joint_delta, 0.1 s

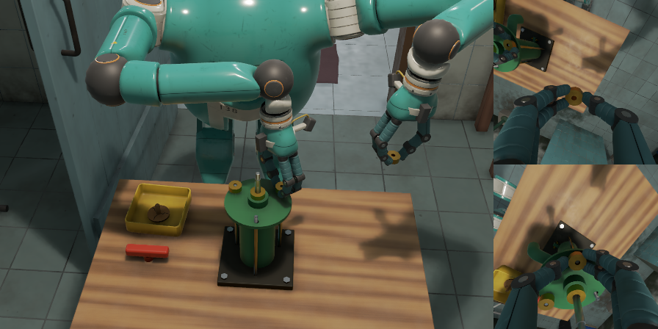R joints 124 36 -73 96 -87 88 -124, 478 60 201, 13 8 -99, 84 52 15, 18, tips 0 -18 144, 12 18 146, -12 17 146. L joints 141 86 -95 99 -62 89 146, 504 266 301, 4 -14 -99, -24 96 -14, 15, tips 0 16 145, 12 -15 145, -12 -17 145. Torso joints 372. Base. Camera 1347 -26 1049, -74 1 -67, 3 100 -1

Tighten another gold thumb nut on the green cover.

R523471481478498531806483t500530483i500476489m500475488 L500500500500500500500485t500480491i500515494m500516494 B500500500
